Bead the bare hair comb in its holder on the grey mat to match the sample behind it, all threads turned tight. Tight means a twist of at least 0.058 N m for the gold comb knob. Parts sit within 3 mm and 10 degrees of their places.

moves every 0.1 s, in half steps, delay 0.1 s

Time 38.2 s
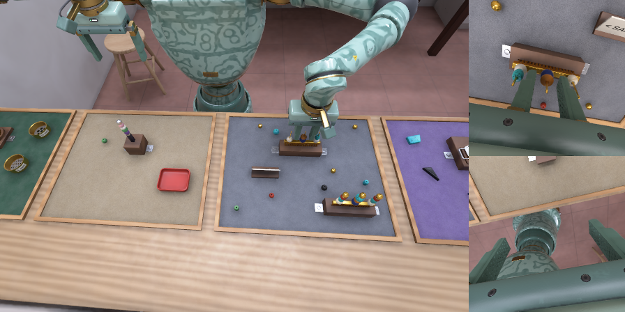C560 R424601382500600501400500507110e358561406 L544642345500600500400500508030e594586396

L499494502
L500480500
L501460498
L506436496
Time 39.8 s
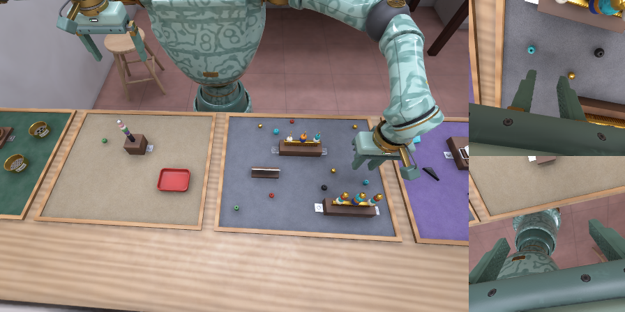C560 R424601382500600501400500507110e358561406 L580645319499600501400499508030e589590391

L523536486
L509522495
hold
L500500500499500497500
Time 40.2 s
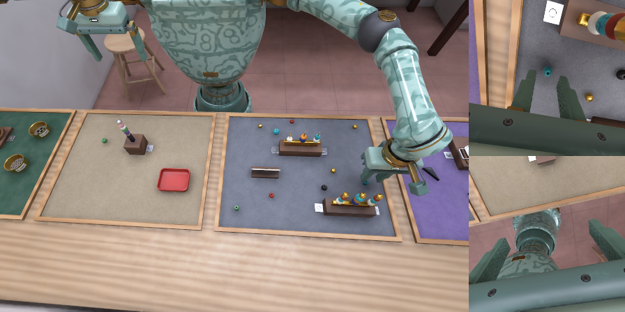C560 R424601382500600501400500507110e358561406 L586652315499600500400499507030e585594387

hold
hold
L499514502
L497530503
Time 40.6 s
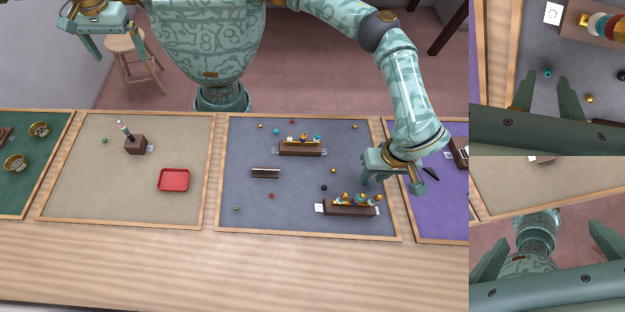C560 R424601382500600501400500507110e358561406 L586653315500600500400500507030e585594388

L497534501
L499530502
L499516502
L500504500
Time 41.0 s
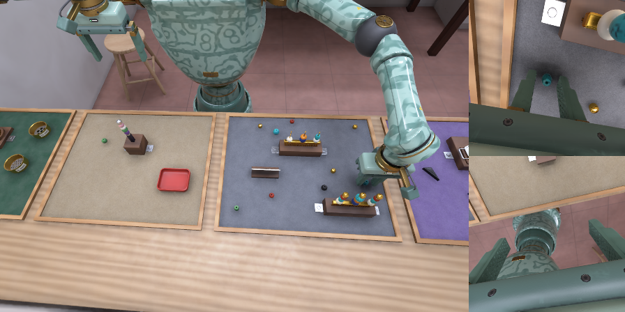C560 R424601382500600501400500507110e358561406 L586659315500600500400500507030e585597387

hold
hold
L499498502500500500470
hold
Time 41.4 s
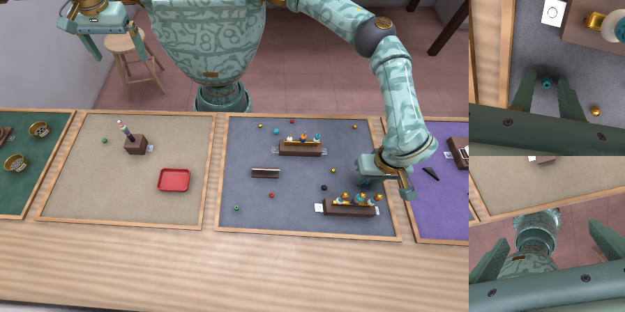C560 R424601382500600501400500507110e358561406 L586660315500600500400500507030e585597387

hold
hold
L500496500
L497480501e502484501
L493462506
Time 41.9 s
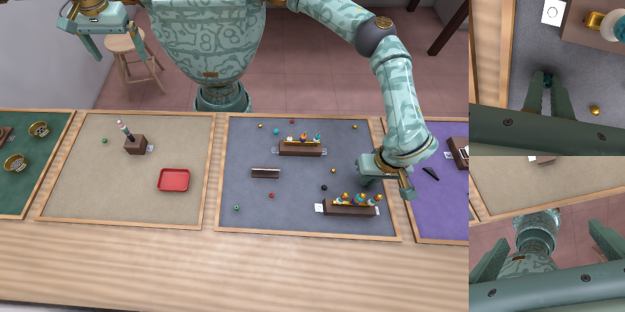C560 R424601382500600501400500507110e358561406 L586659315500600500400500507012e585597387

L479442513
L465430522
L447432532
L433440539
